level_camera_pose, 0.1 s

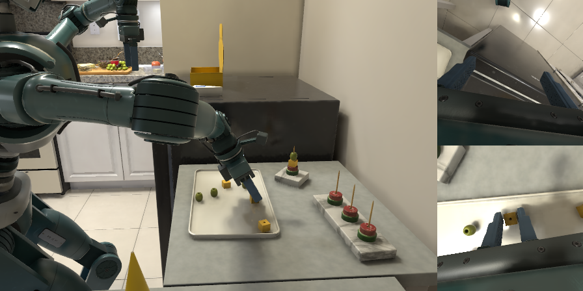R 91 401 732, 48 87 8, 16 1 -99, 25. L -286 122 1097, 0 100 0, -40 0 92, 110. Base. Camera 430, 0 35 94, 100 0 0
R523600433548587508516501401025 L429530524500600500460500592110 B500500500

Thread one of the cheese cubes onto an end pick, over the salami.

R523601433549587508516501401025
